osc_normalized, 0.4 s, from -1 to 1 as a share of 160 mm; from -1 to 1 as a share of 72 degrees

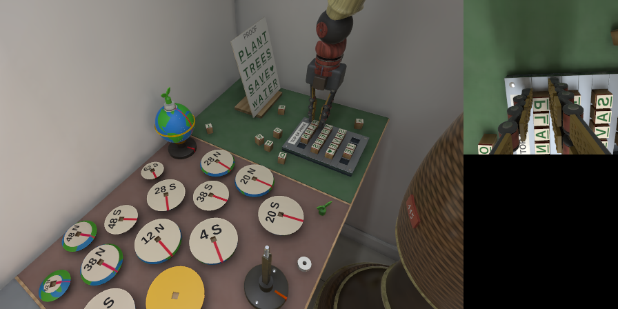R 366 -365 47, 0 1 -100, -93 36 0, 21. Base. Camera 438 338 602, 21 -66 -72, -97 -21 -8

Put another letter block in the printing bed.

[0.003, -0.002, -0.006, 0.000, 0.000, 0.000, 0.45, 0.000, 0.000, 0.000]
